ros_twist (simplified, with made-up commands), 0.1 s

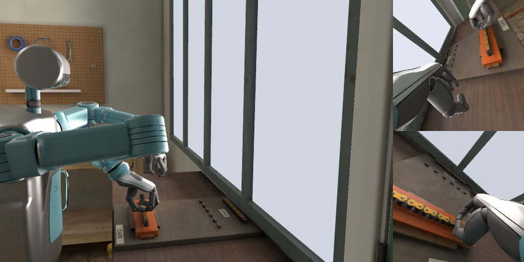R 402 -52 57, 7 -2 -100, 96 -28 7, 0, tips 16 41 106, 19 50 107, 7 46 62. L 473 240 89, 0 0 -100, -57 82 0, 11, tips 17 -28 107, 17 -66 108, 6 -43 74. Base. Camera 310 -1067 445, 24 96 -13, 97 -24 1

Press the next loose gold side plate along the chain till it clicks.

right_twist: {linear: {x: 0.000, y: 0.000, z: 0.000}, angular: {x: 0.00, y: 0.00, z: 0.00}}
right_gripper: {position: 0.000}
right_thumb: {thumb_x: 0.000, thumb_y: -0.025, thumb_z: 0.010}
right_index: {index_x: 0.000, index_y: 0.020, index_z: 0.010}
right_middle: {middle_x: 0.000, middle_y: -0.006, middle_z: 0.011}
left_twist: {linear: {x: 0.000, y: 0.000, z: 0.000}, angular: {x: 0.00, y: 0.00, z: 0.00}}
left_gripper: {position: 0.011}
left_thumb: {thumb_x: 0.000, thumb_y: 0.000, thumb_z: 0.000}
left_index: {index_x: 0.000, index_y: 0.000, index_z: 0.000}
left_middle: {middle_x: 0.000, middle_y: 0.000, middle_z: 0.000}
cmd_vel: {linear: {x: 0.000, y: 0.000}, angular: {z: 0.00}}
